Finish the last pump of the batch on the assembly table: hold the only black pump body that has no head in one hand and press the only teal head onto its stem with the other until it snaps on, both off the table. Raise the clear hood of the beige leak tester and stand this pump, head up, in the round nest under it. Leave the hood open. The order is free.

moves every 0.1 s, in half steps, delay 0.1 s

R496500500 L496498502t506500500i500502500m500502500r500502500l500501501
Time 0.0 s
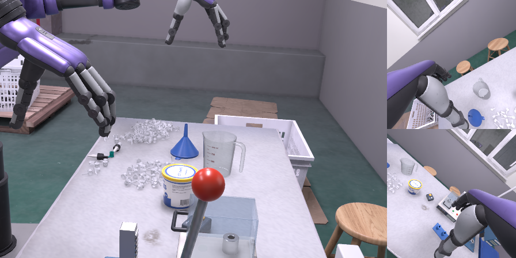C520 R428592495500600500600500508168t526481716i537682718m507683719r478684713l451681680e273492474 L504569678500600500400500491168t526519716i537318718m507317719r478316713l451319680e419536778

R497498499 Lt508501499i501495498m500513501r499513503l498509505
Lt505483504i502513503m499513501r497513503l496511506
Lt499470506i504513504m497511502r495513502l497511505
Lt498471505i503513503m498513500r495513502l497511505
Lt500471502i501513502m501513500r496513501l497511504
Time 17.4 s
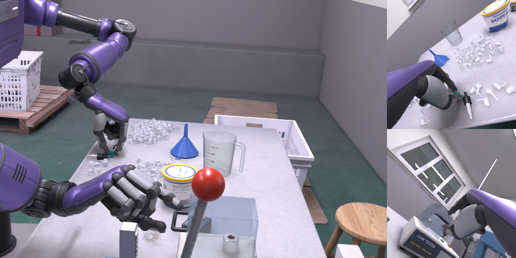C520 R487652496585543468544410497018t536557718i538632727m510568656r484558617l466559609e348568456 L425686682500600500402500482000t538439718i537401721m510440633r484442617l466444615e414583789

Rm500505508
Rm500505508
Rt490498499i499481495m499514531r499499529l502500523
R498498501i499476493m497535554r495536586l493529570 L497490499
R500498500m498532543r494552586l489545573 L497480499
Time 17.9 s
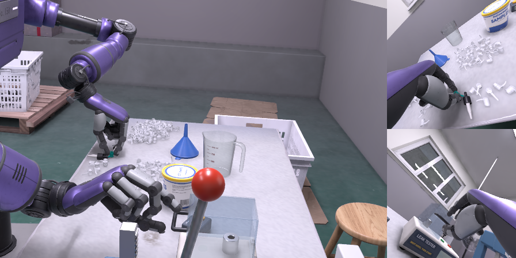C520 R487653496585543468544410497018t530556718i537618724m509582687r484555639l466557627e348568456 L425686682500600500402500482000t538439718i537401721m510440633r484442617l466444615e414583789

R500498500r496538547l487550545 L497468499e502480512
R500498500r499518509l495523511 L497462499e503476510
R500498500r500509504l497512503 L497460499501500502500e503474510
R500498500r499509504 L498462501
R502498499 L500460500
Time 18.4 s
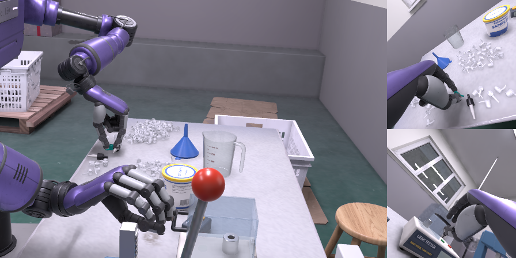C520 R488653496585543469544410497028t526555717i537608720m507609719r479608712l453611690e349568456 L424677682500600500402500482000t538439718i537401721m510440633r484442617l466444615e415579790

Rt500500501 L498462501
R500498500l500501500 L497468499500500500500
L497478499
Le499490507
hold
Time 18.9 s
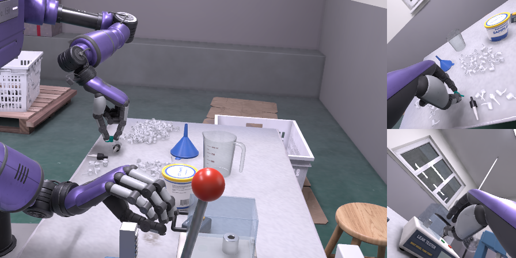C520 R488653496585543468544410497028t526555718i537608720m507609719r478610713l452614691e349568456 L425669682500600500402500482000t538439718i537401721m510440633r484442617l466444615e415574790

L497498499
hold
Rt510502500i500498500m500494501r499494501l499495501
Rm500489495r500488496l501489498
Ri500498500m501488495r501488496l501489498
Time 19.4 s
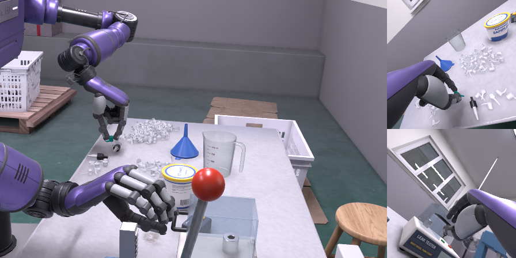C520 R488653496585543468544410497025t532556718i537607720m507605720r477606713l451610691e349568456 L424669682500600500402500482000t538439718i537401721m510440633r484442617l466444615e416573790

Rm501489495r501489495l503490497
Rm501489494r501489495l503491497
Rm500489494r501489495l504491497
Rm500489493r502490494l504491496
Rm500490493r502490494l504491496
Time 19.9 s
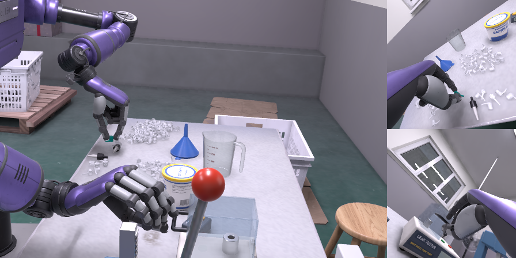C520 R488653496585543468544410497013t536557718i537606720m508586709r479586704l456593686e349568456 L425669682500600500402500482000t538439718i537401721m510440633r484442617l466444615e416573790

Rm501490493r502490494l503491496
Rm501490493r501490493l503491496
Rm500491492r501490493l503492495
Rm500491492r501491493l504492495
Rm500491492r501491493l504492495
